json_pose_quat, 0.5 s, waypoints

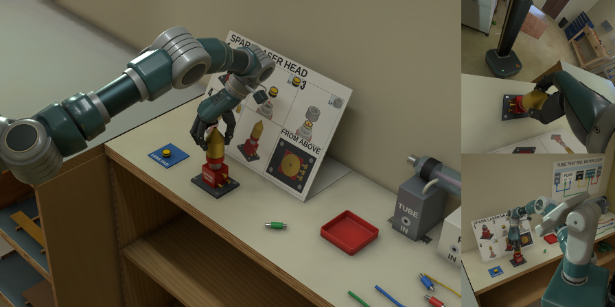R 514 -404 130, 1 -1 -100, -49 87 -1, 39, tips 15 19 124, 24 73 125, 6 73 125, -10 43 56, -22 42 51. Base. Camera -966 -789 1222, 78 18 -59, 24 -97 1
{"arm": {"position": [0.514, -0.404, 0.130], "rotation": [0.003, -0.252, 0.968, -0.004], "gripper": 0.039, "thumb": [0.015, 0.019, 0.124], "index": [0.024, 0.073, 0.125], "middle": [0.006, 0.073, 0.125], "ring": [-0.010, 0.043, 0.056], "little": [-0.022, 0.042, 0.051]}, "base": [0.000, 0.000, 0.000]}

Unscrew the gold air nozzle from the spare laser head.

{"arm": {"position": [0.514, -0.405, 0.129], "rotation": [0.001, -0.056, 0.998, -0.003], "gripper": 0.048, "thumb": [0.016, 0.014, 0.124], "index": [0.023, 0.078, 0.125], "middle": [0.006, 0.078, 0.125]}}
